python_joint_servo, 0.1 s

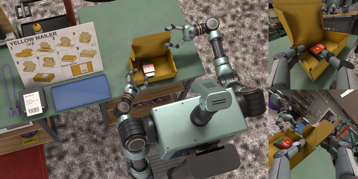R joints 26 10 71 94 -94 -34, 551 -84 1036, 0 100 -9, 75 6 66, 42, tips 0 -31 146, 12 28 147, -12 28 147. L joints -27 -3 115 67 -43 3, 439 81 920, 74 -62 -26, -67 -72 -19, 46, tips 0 32 145, 12 -31 146, -12 -31 147. Torso joints 769. Base. Camera -186 351 2583, 31 -12 -94, -27 -96 4
right.servo_j([0.452, 0.175, 1.244, 1.643, -1.637, -0.598])
right.gripper.move(0.042)
right.move_thumb(0.000, -0.031, 0.146)
right.move_index(0.012, 0.028, 0.147)
right.move_middle(-0.012, 0.028, 0.147)
left.servo_j([-0.471, -0.049, 2.015, 1.169, -0.749, 0.055])
left.gripper.move(0.046)
left.move_thumb(0.000, 0.032, 0.145)
left.move_index(0.012, -0.031, 0.146)
left.move_middle(-0.012, -0.031, 0.147)
torso.move(0.769)
base.move(0.000, 0.000, 0.000)

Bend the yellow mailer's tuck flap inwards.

right.servo_j([0.439, 0.177, 1.285, 1.644, -1.624, -0.732])
right.gripper.move(0.038)
right.move_thumb(0.000, -0.029, 0.145)
right.move_index(0.012, 0.027, 0.147)
left.servo_j([-0.469, -0.044, 1.992, 1.173, -0.750, 0.036])
left.gripper.move(0.051)
left.move_thumb(0.000, 0.037, 0.146)
left.move_middle(-0.012, -0.030, 0.147)
